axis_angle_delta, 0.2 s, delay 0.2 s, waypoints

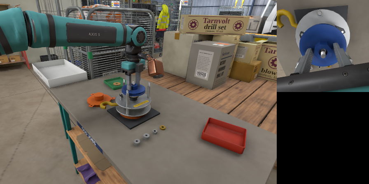R 712 5 153, 1 1 -100, 99 14 1, 50. Base. Camera 260 -521 454, 61 66 -43, 74 -67 2

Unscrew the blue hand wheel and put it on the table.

position: 0.0 0.0 -0.1; rotation: 0.00 0.02 -1.00 32.0
base: 0.0 0.0 0.0
